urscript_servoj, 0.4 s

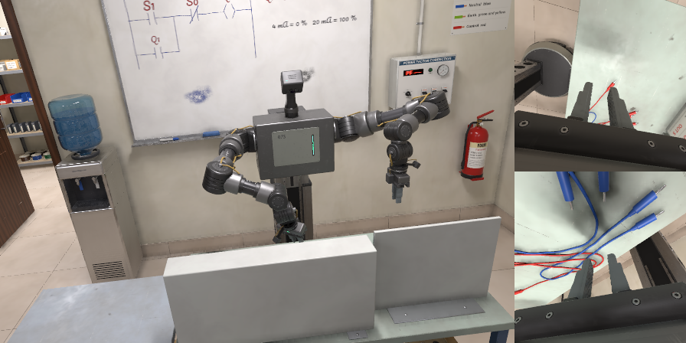R joints 90 18 -111 104 -54 19 34, 401 -59 70, -37 28 -88, -61 -80 0, 24. L joints 126 55 -123 131 -75 13 72, 400 361 211, 0 0 -100, 100 0 0, 24. Torso joints 738. Base. Camera 1724 -261 960, -92 4 -39, 8 99 -9
servoj([1.5726, 0.3204, -1.9415, 1.8101, -0.9496, 0.3299, 0.5880]) # right
rq_move(200) # right
servoj([2.1912, 0.9583, -2.1521, 2.2913, -1.3039, 0.2231, 1.2613]) # left
rq_move(198) # left
set_torso([0.738])
set_base([0.000, 0.000, 0.0000])

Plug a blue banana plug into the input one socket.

servoj([1.5823, 0.4631, -1.8349, 1.9891, -0.9151, 0.0678, 1.2076]) # right
rq_move(191) # right
servoj([2.1903, 0.9595, -2.1529, 2.2888, -1.3038, 0.2228, 1.2578]) # left
set_base([0.000, 0.000, 0.0001])
